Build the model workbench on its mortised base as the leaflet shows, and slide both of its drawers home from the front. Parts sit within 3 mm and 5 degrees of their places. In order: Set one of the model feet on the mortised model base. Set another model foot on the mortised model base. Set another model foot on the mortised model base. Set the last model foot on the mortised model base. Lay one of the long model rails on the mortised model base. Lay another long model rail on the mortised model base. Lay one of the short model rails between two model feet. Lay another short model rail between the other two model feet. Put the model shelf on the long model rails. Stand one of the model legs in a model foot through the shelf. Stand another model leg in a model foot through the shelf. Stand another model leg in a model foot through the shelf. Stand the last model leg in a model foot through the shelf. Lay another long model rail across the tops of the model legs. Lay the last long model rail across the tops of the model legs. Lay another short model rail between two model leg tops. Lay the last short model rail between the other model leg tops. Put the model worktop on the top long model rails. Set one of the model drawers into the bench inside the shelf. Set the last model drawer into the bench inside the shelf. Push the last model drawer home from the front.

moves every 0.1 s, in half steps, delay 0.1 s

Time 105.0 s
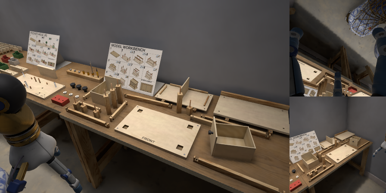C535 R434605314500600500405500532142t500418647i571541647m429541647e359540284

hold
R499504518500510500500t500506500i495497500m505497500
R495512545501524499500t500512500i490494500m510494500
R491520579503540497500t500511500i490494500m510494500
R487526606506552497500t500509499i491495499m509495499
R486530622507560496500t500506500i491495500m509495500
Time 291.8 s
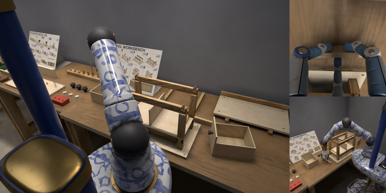C535 R452668460500600500583500555032t500476647i521512647m479512646e461548403

hold
hold
Rm504498501
hold
Rm504498501
Rm505497499
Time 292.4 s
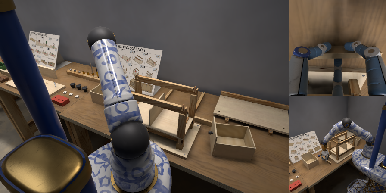C535 R452668460500600500583500555029t500476647i521512647m483510648e461548403

Rm506496499
Rm506496498
Rm506496498
Rm507496498
hold
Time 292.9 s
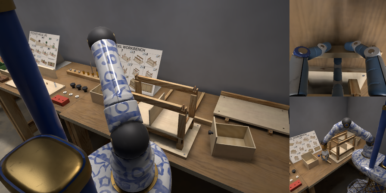C535 R452668460500600500583500555026t500476647i522512647m488507647e461548403

hold
R501470498i498501500
R505434496m504498498
R511400491
R517382485499500502500
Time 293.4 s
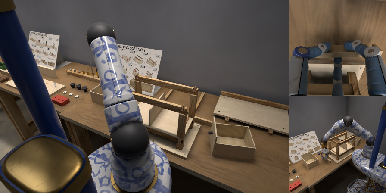C535 R453656459500600501583500555026t500476647i522511647m489507647e462541397

R522370481499502502500
R522370481
R522370481
R522370481498502499500
R524370482
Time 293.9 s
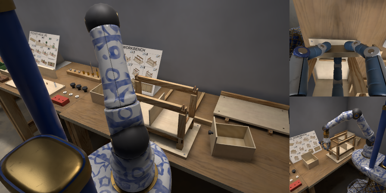C535 R459622454499600501584500554026t500476647i522512647m488507647e470527380

R523370479499502502500
R530384477499504502500
R538404468
R550452457499504502500
R560500449499506502500
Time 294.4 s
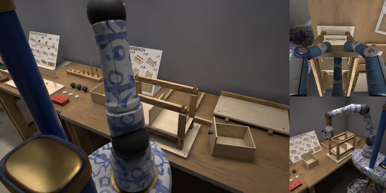C535 R468597447497600502585501552026t500476647i522512647m488507647e477519366

R548532460
R525540480
R509530494
hold
hold
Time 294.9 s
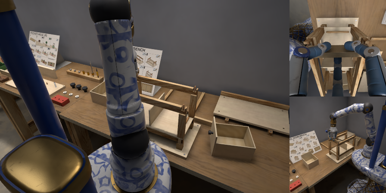C535 R475603441497600502586502550026t500476647i522512647m488507647e479518362

hold
R498502499501502498500
hold
R501502498501502498500
R502504501
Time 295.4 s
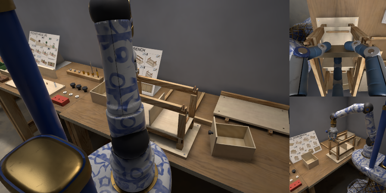C535 R475604441498600502587501549026t500476647i522512647m488507647e479518362

R500506500
R500506500
R500506500
R500506500
R500508500
